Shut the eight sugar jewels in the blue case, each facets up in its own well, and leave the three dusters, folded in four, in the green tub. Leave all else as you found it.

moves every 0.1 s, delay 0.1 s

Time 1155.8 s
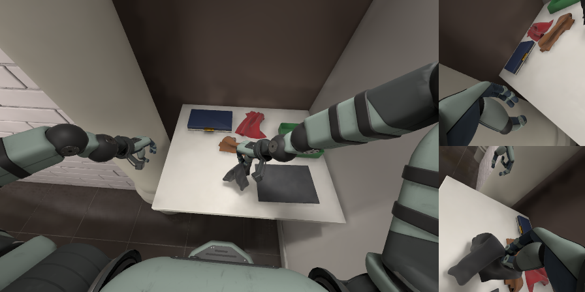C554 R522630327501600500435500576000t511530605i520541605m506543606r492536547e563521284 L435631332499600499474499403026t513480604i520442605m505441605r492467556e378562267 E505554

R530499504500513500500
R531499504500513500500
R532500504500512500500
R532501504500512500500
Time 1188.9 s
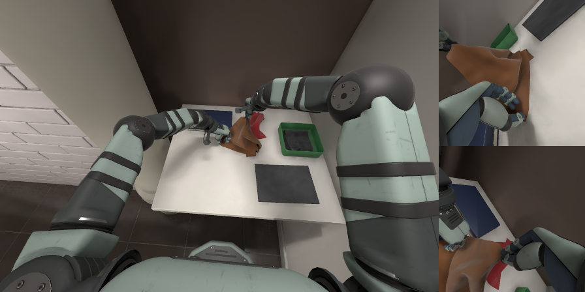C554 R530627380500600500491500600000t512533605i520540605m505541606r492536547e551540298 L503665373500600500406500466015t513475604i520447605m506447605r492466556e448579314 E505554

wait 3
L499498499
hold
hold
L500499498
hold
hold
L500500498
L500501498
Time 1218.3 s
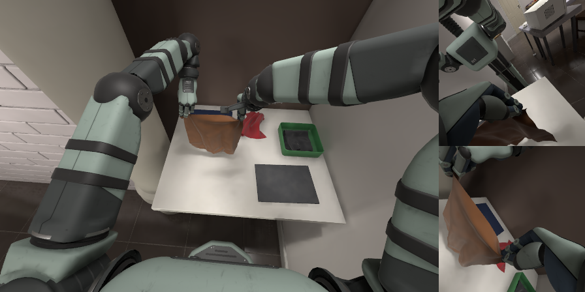C554 R518602354500600500492500600000t512534605i520540605m505540605r492536547e548514276 L468603356480598498483499598000t512464605i520460605m506460606r492464547e457550310 E505554

hold
hold
hold
hold
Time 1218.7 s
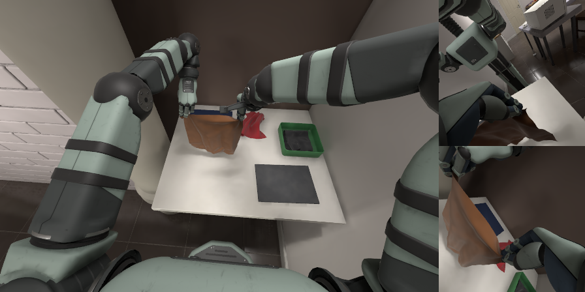C554 R518602354500600500493500600000t512534605i520540605m505540605r492536547e548514276 L469603356480598498483499598000t512464605i520460605m506460606r492464547e457550310 E505554

hold
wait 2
R501502497 L500502497500501500500
R501504496 L499504496499501500500
R500506494 L499506494
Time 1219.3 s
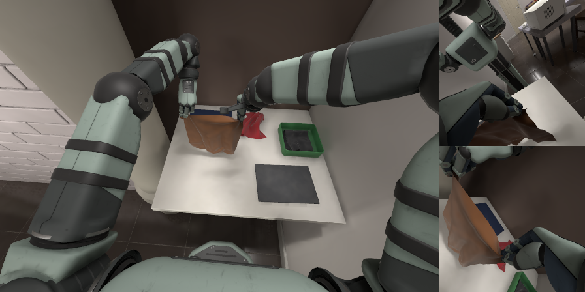C554 R518603354500600500493500600000t512534605i520540605m505540605r492536547e548514276 L468604356480598498483499599000t512464605i520460605m506460606r492464547e457550310 E505554

R500508492 L499508492499500499500
R500510491 L499510490
R500512490 L498512488501500499500
R500513488 L498513488501500498500
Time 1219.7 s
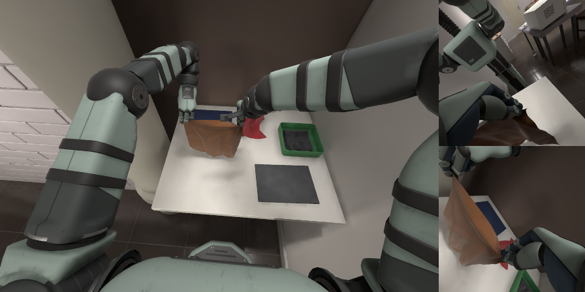C554 R518607351500600500493500600000t512534605i520540605m505540605r492536547e548515276 L468608353481598496483500599000t512464605i520460605m506460606r492464547e456547309 E505554

R499512487 L498512487
R499512487 L498512486500500499500
R500512486 L499511486500500499500
R500511485 L499510485
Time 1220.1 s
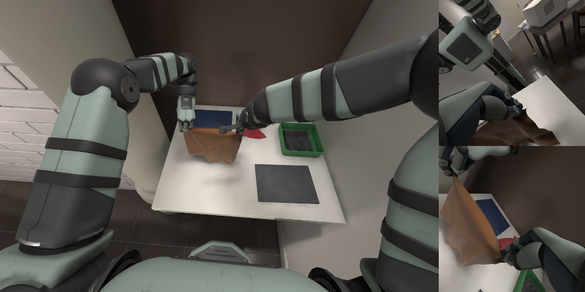C554 R518613346500600500493500600000t512534605i520540605m505540605r492536547e547515277 L467614348483598497483500599000t512464605i520460605m506460606r492464547e454543307 E505554

R499510484 L499510484500500499500
R499510484 L499510484501500498500
R499510484 L498510484
R498510484 L498510484500500499500
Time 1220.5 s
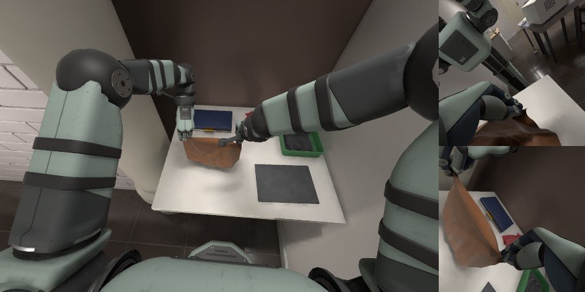C554 R517618339500600500493500600000t512534605i520540605m505540605r492536547e546515277 L467618342485599498483500599000t512464605i520460605m506460606r492464547e453538305 E505554

R498510484e499504504 L499510484
R499510484e499504504 L499510484500500499500
R500509484 L499509484
R499509484 L499508484500500499500
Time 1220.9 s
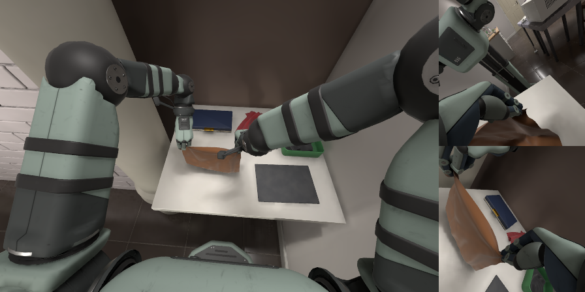C554 R516622333500600500493500600000t512534605i520540605m505540605r492536547e544516278 L466623335486599497483500599000t512464605i520460605m506460606r492464547e454535303 E505554

R498508484 L499508483
R498508483 L498508483500500499500
R499507483 L498508483
R499507483 L499507483500500499500
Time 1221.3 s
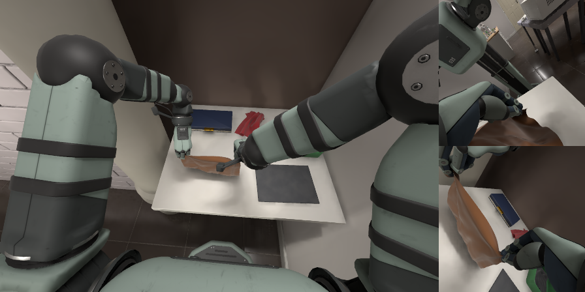C554 R516626326500600500493500600000t512534605i520540605m505540605r492536547e541516278 L465627328487599498483500599000t512464605i520460605m506460606r492464547e454533302 E505554

R499507483 L499507483
R499507483e497505506 L499507483501500499500
R499508483e502507509 L499507484
R499509484e499507508 L499508484500500499500
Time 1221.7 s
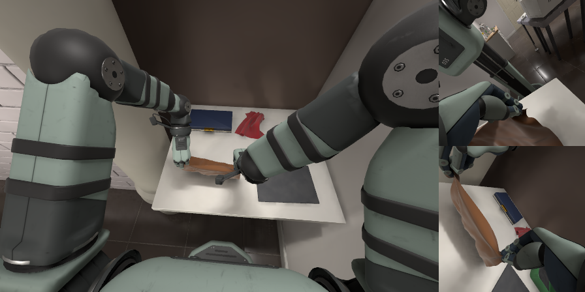C554 R515630319500600500493500600000t512534605i520540605m505540605r492536547e539518278 L465631322489599498483500599000t512464605i520460605m506460606r492464547e456531300 E505554

R499509485e498508509 L499509485
R499509485e499510511 L499509486500500499500
R499510486e495510510 L499510486
R499510488e494510508 L499510488500500499500
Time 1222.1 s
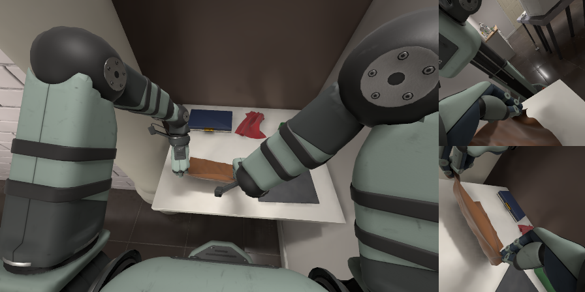C554 R514634313500600500493500600000t512534605i520540605m505540605r492536547e538521282 L464635315490599498483500599000t512464605i520460605m506460606r492464547e457530300 E505554

R499508491e496510508 L499508491500500499500
R500506493e499509509 L500506493
R500505495e501507508 L500504495
Re502505505 L500502497
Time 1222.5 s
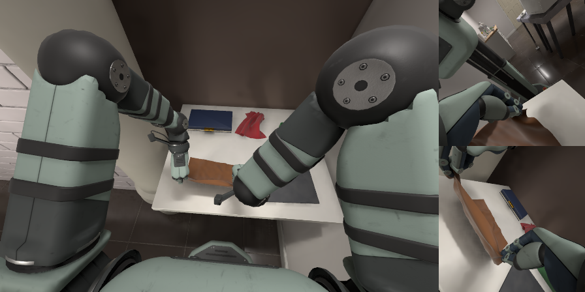C554 R514638310500600500493500600000t512534605i520540605m505540605r492536547e535525285 L464638312491600498483500599000t512464605i520460605m506460606r492464547e458531300 E505554

R500500498
hold
hold
hold
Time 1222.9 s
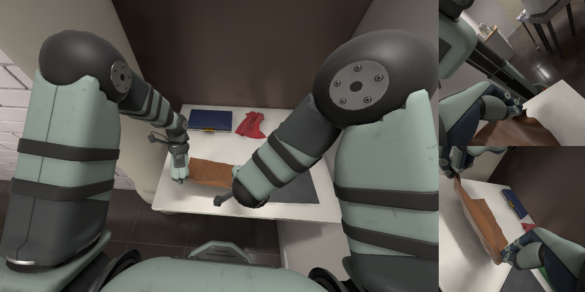C554 R514638310500600500493500600000t512534605i520540605m505540605r492536547e535526286 L464639312491600498483500599000t512464605i520460605m506460606r492464547e458531300 E505554

R501502500 L501501502
R500504502e508508509 L501502506
R500506505500501500500e510511512 L501502511500501499500
R500507507e508512512 L501503514
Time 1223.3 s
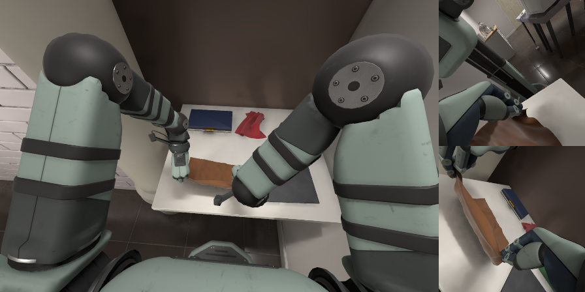C554 R514639311500600500493500600000t512534605i520540605m505540605r492536547e536527288 L464639314491600498483500599000t512464605i520460605m506460606r492464547e458532301 E505554

R500508507500501500500e504511510 L501504514500501500500
R500508506500502500500e502510508 L501503514
R501507507 L501503514501501500500
R501505509501501500500 L501504514501501500500
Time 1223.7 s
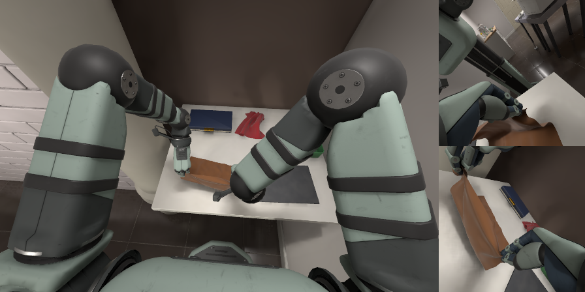C554 R514643314500600500495500600000t512534605i520540605m505540605r492536547e538532292 L464641321491600498485501599000t512464605i520460605m506460606r492464547e457536304 E505554

R502504511 L502504515500502500500
R503504513 L503504515
R503504513 L504503515500501500500
R503504513 L503504515501502500500
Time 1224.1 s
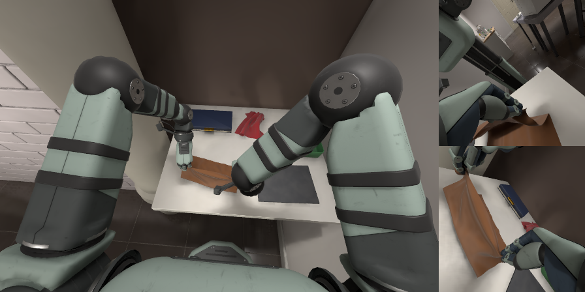C554 R515645320500600500496500600000t512534605i520540605m505540605r492536547e540535294 L465643328492600498487501599000t512464605i520460605m506460606r492464547e457541307 E505554

R503504512 L503505514
R502505511 L503506513500502500500
R502507511 L502507512
R503508511 L502509512500501499500
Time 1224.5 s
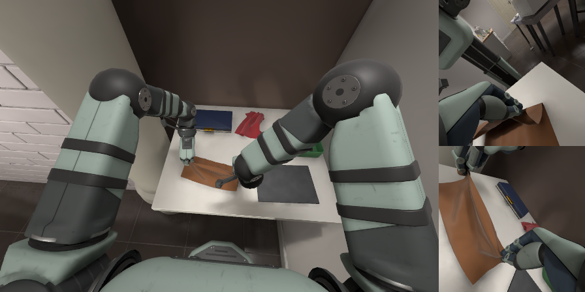C554 R516648325500600500496500600000t512534605i520540605m505540605r492536547e543537296 L466646334492600499489501599000t512464605i520460605m506460606r492464547e457548309 E505554

R502508510 L502510512501502499500
R502508511 L502510511
R502508510 L503510510500501499500
R503509509 L502510509500501499500
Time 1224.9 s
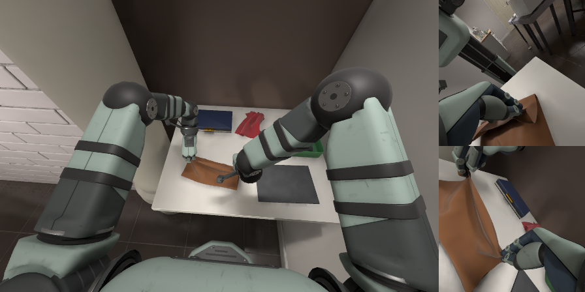C554 R517652330500600500496500600000t512534605i520540605m505540605r492536547e545541298 L467650340493600499491500600000t512464605i520460605m506460606r492464547e457555312 E505554

R502510508 L501512508501502499500
R502510507 L502513507501502499500
R502511507 L502514506500502498500
R501510507 L501513506500502498500
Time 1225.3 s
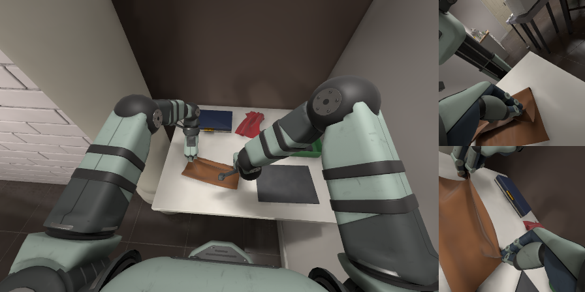C554 R518656334500600500496500600000t512534605i520540605m505540605r492536547e546545300 L468656344495600499494500600000t512464605i520460605m506460606r492464547e457564313 E505554

R501509505 L501510505
R501506503 L501507503
hold
hold
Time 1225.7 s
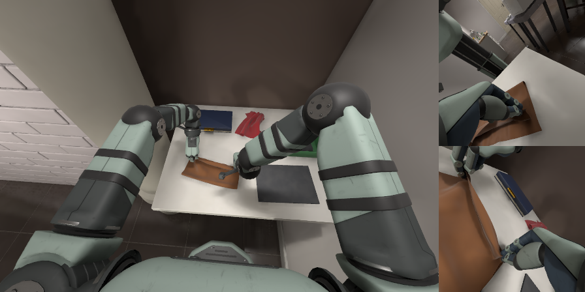C554 R518660337500600500496500600000t512534605i520540605m505540605r492536547e547549302 L469661346496600499495500600000t512464605i520460605m506460606r492464547e456571314 E505554

R500499499 L500499498
hold
hold
hold
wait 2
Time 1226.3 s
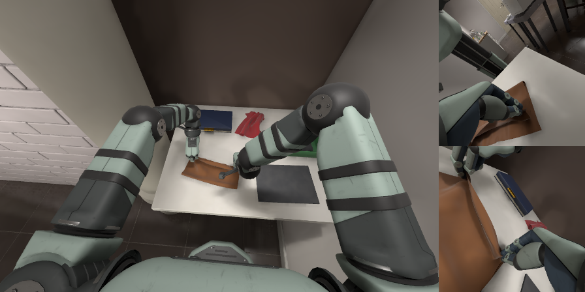C554 R518660337500600500496500600000t512534605i520540605m505540605r492536547e546549302 L468661346496600500495500600000t512464605i520460605m506460606r492464547e456571314 E505554

hold
R500500500500501500500 L500499501501501499500
R499502501 L500499504
R499503501500502500500 L501499507502500499500
R500504501 L501499509
R499504501500502501500 L501500508502500499500
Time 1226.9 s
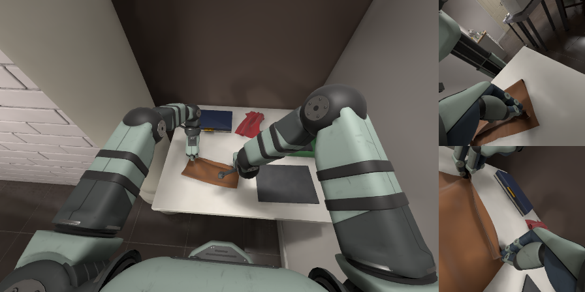C554 R518661338501600500497500600000t512534605i520540605m505540605r492536547e546550302 L469661349497600501495499600000t512464605i520460605m506460606r492464547e456573314 E505554

R499504500500502500500 L501503507502500499500
R499503500500502500500 L501504506502500499500
R499504500500502500500 L501506505502500499500
R499503500500502500500 L501505503
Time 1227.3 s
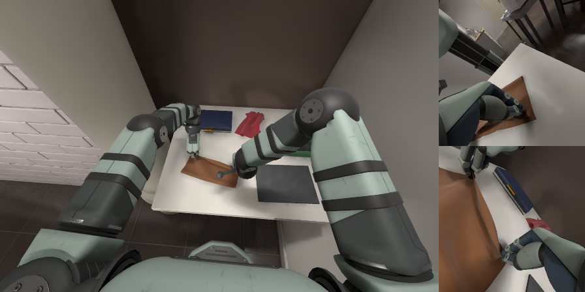C554 R517663338500600500500500600000t512534605i520540605m505540605r492536547e545552303 L469662353499600504495496600000t512464605i520460605m506460606r492464547e456578314 E505554

R500502499500502500500 L501503501501500499500
L500501500
hold
hold
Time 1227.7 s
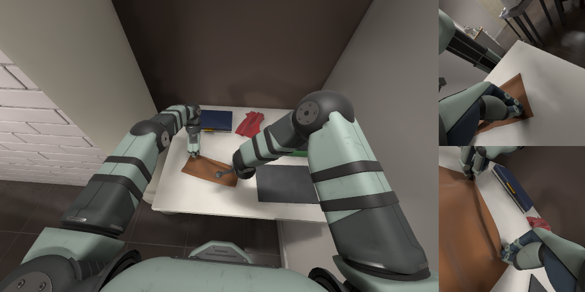C554 R517664338500600500503500600000t512534605i520540605m505540605r492536547e544553303 L470664355500600505495495600000t512464605i520460605m506460606r492464547e456582314 E505554

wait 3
L500498497
hold
R500500499
hold
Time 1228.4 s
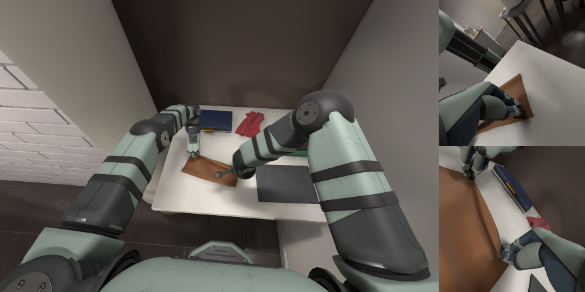C554 R517664339500600500503500600000t512534605i520540605m505540605r492536547e544553303 L469664355500600505495495600000t512464605i520460605m506460606r492464547e456582314 E505554

hold
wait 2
Lt505466481
Rt503522489i497492496m499493494r500499502 Lt503476488i497507496m499508494r500501502
Rt501503497i500507501m500506499r500499504 Lt501497497i500492501m500492500r500501504
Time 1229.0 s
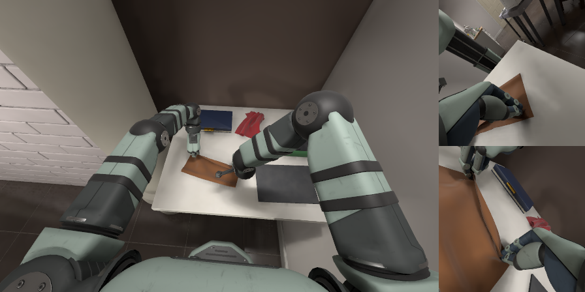C554 R517664339500600500503500600000t512534605i520540605m505540605r492536547e544554303 L469664355500600505495495600000t512464605i520460605m506460606r492464547e456582314 E505554

Rt500489500i501514501m500514500r500500506 Lt501514500i500485501m501486501r500503506
Rt500486501i500514500m500515501r500500506 Lt501517500i500485500m502485500r500502506
Rt499486501i500512499m500512501r500499504 Lt500516500i499488499m502487499r500501505
Rt500494500i500505499m500505500r500499503 Lt500507500i500495500m501494499
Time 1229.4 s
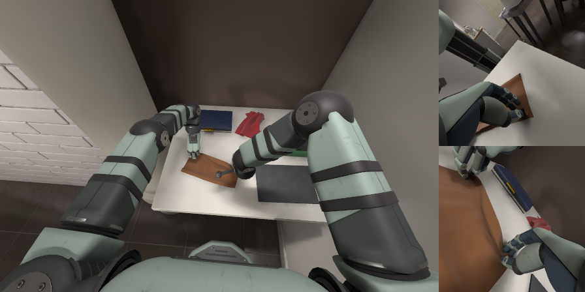C554 R517664339500600500503500600012t513527604i520552606m506553605r492535553e544554303 L469664355500600505495495600013t513473605i520447606m505448606r492467553e456582314 E505554

Ri500501500m500501500 Lt500502500m500498500
Rm500499500
Lt500499500
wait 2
R501499500t500496500i500504500m500504500 L500498498501500500500
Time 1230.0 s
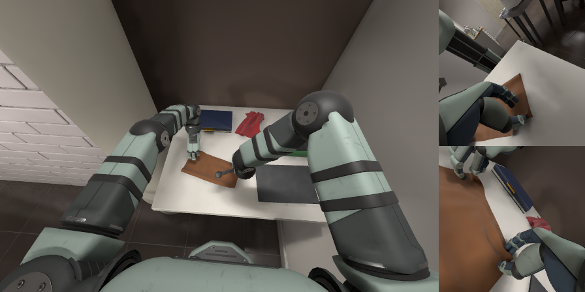C554 R517664339500600500503500600023t513521604i520557605m505557605r492534556e544554303 L469664355500600505495495600024t513479604i520442606m505442606r492467556e456582314 E505554

R501499502t500494500i500507500m500507500 L500498500502500500500
R501498503 L499498502503499500500
R500498504 L499497503503498501500
R500496505501499500500 L499495503504498501500
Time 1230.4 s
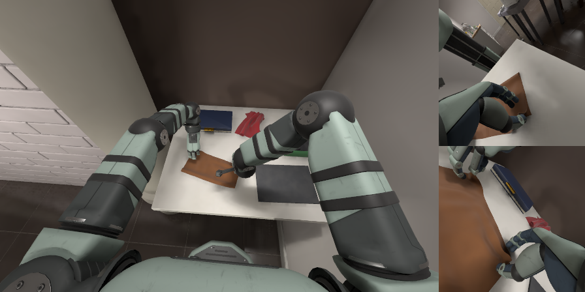C554 R517664340500600500503500600034t513516604i520563605m506563605r492534556e544554303 L469664356500600508494492599024t513479604i520442606m505442606r492467556e455581314 E505554

R500494505 L499493503504497500500
R501492504500498500500 L499490502503496500500
R500490503500497500500 L498488500502496500500
R499489501500496500500 L498487498501495500500
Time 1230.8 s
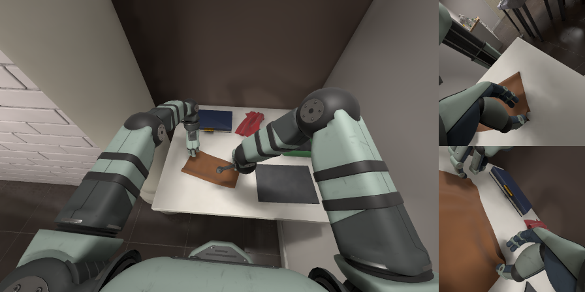C554 R518661342500600500500500600035t513516604i520564605m506564605r492534556e545552303 L469661358499599513489487599024t513479604i520442606m505442606r492467556e455577314 E505554

R498489500500494500500 L498486495500493500500
R497490500500493500500 L498486493500491499500
R497492499500493500500 L498487491499489499500
R496494497500492500500 L498489490499487500500
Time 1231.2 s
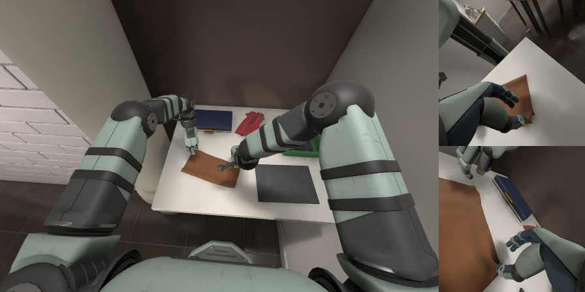C554 R516657343500600500491500600035t513516604i520564605m506564605r492534556e547548301 L468655357498599513478487597024t513479604i520442606m505442606r492467556e452568314 E505554

R496494497500491500500 L497489489499486499500
R496495497500491500500 L497489487499486499500
R495495497500491501500 L497489487499486499500
R495495497500491501500 L497489487498486499500
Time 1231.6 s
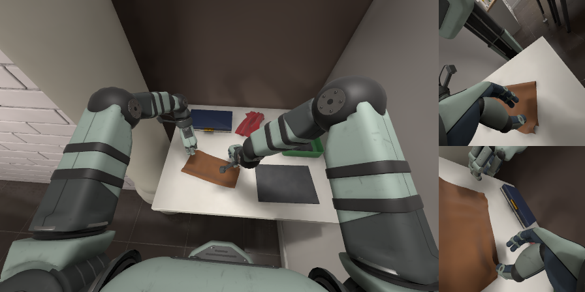C554 R514655342501600500478500598035t513516604i520564605m506564605r492534556e549545300 L466650352496599511458489590024t513479604i520442606m505442606r492467556e447559313 E505554

R496495497500491500500 L497489488498486499500
R496495497500491500500 L497490488499485499500
R495495497500491500500 L497490488499486499500
R495495497500491500500 L497489488499486499500
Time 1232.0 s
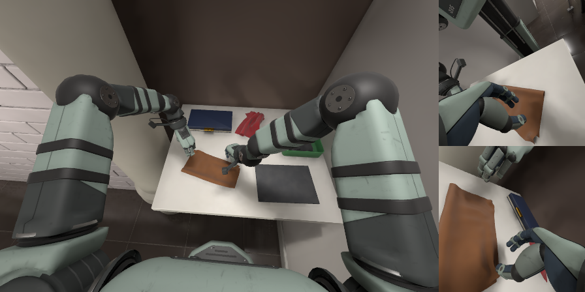C554 R512653341500600500465500594035t513516604i520564605m506564605r492534556e551543300 L465646347495600508439491578024t513479604i520442606m505442606r492467556e440551311 E505554

R496495497501491500500 L497489488499486499500
R496495497501491500500 L497489488498486499500
R496495497500491500500 L497490488498485499500
R495496498500491501500 L496491489499485499500
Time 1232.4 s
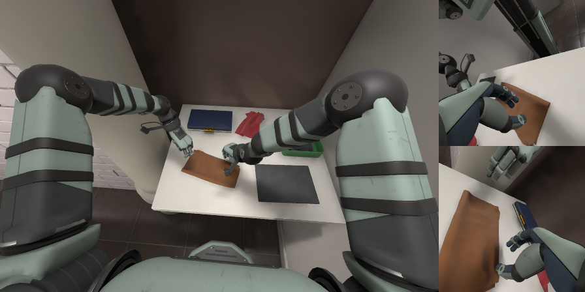C554 R510651341501600501452500588035t513516604i520564605m506564605r492534556e552542299 L463642343495600504423493563024t513479604i520442606m505442606r492467556e432545307 E505554

R494497498500491501500 L495491489499485499500
R494499497500491500500 L495492491499484499500
R494499497500491500500 L494493492500483499500
R493500496500491500500 L493494493500483499500
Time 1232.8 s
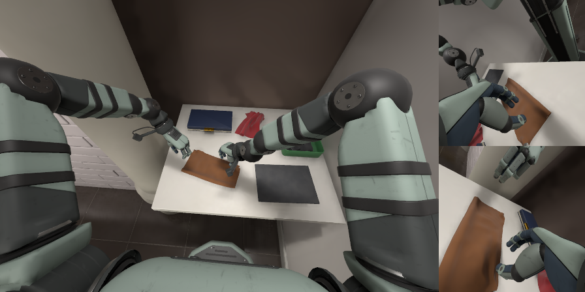C554 R507650340500600501440500580035t513516604i520564605m506564605r492534556e553542299 L461638339496600502410495543024t513479604i520442606m505442606r492467556e424540302 E505554

R493501496500491500500 L492495494500483499500
R493502497500491500500 L492496495500483499500
R493501497500491500500 L492496495500483499500
R493501497500491500500 L492496495500483499500
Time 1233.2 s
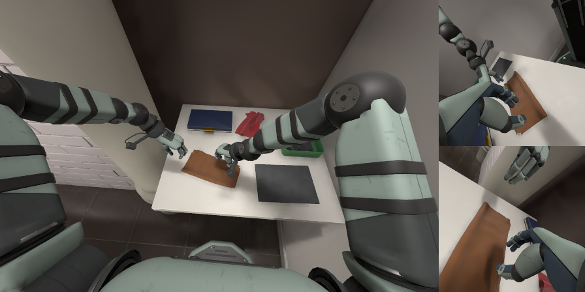C554 R504651339500600500429500571035t513516604i520564605m506564605r492534556e553543300 L457637337497600501402497518024t513479604i520442606m505442606r492467556e415537297 E505554

R493501497500491500500 L492495495500482500500
R493501497500491501500 L493495494500483500500
R493502497500491501500 L493495494500483499500
R493502497500491500500 L493495495500482499500e482500485
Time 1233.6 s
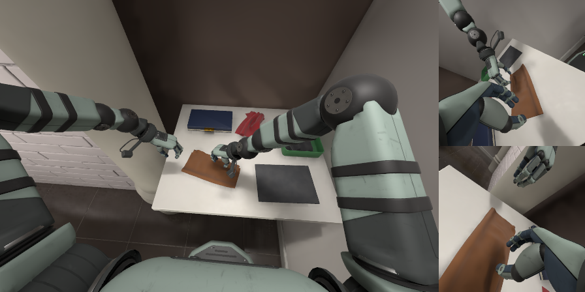C554 R500652338500600500420500560035t513516604i520564605m506564605r492534556e552545300 L454635335497600500400497491024t513479604i520442606m505442606r492467556e408535291 E505554

R493501497500491500500 L492496495500482499500
R493501497500492500500 L492496494500483499500
R493501496500491500500 L492495494500483499500
R493501497500491500500 L493495495500483499500
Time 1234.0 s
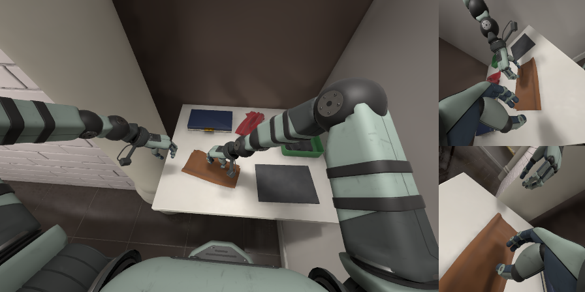C554 R497653337500600500413500549035t513516604i520564605m506564605r492534556e551546301 L450633333499600500406499465024t513479604i520442606m505442606r492467556e401535284 E505554

R493501497500491500500 L493496495500483500500
R494501498500492500500 L493496495500485500500
R495501498500494500500 L495496496500487500500
R497500498500496501500 L496497497500490500500
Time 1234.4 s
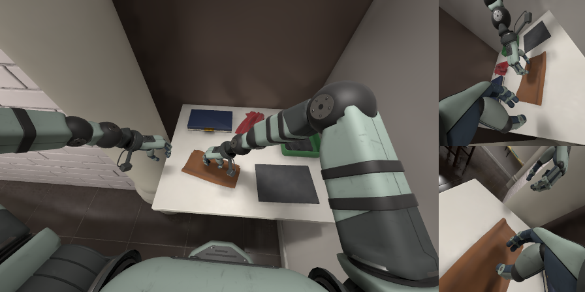C554 R494653337501600500407501537035t513516604i520564605m506564605r492534556e549548302 L446632331500600500418500443024t513479604i520442606m505442606r492467556e397533277 E505554

R498500497500497501500 L498498497500493500500
hold
R500500499500499500500
L500499499
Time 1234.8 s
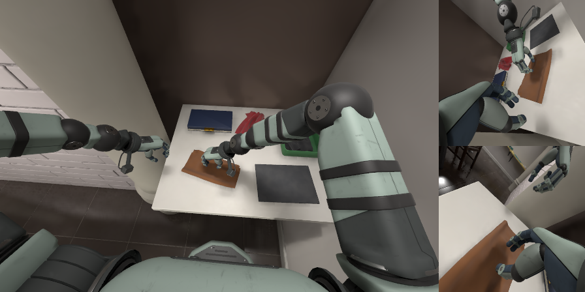C554 R493654336500600500406500534035t513516604i520564605m506564605r492534556e548549302 L445631331500600500423500436024t513479604i520442606m505442606r492467556e396533275 E505554

hold
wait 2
L502499499
R502498499
L501500500
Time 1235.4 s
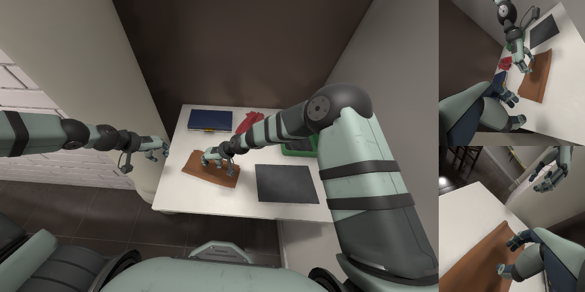C554 R492654336500600500406500533035t513516604i520564605m506564605r492534556e548549302 L445631331500600499423500436024t513479604i520442606m505442606r492467556e396533275 E505554

hold
L501499499
hold
R500501499
R500504501
